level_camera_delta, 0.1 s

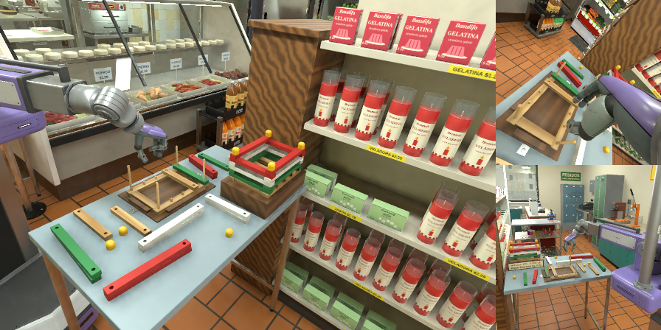R -262 470 816, 2 100 0, 58 -1 81, 33, tips 15 23 122, 24 71 123, 6 72 123, -9 32 78, -18 32 70. Base. Camera 656, 5 50 86, 100 -9 0

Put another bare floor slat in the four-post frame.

R474515446500500501501t500500500i500500500m500501499r500499499l500500499 B500500500
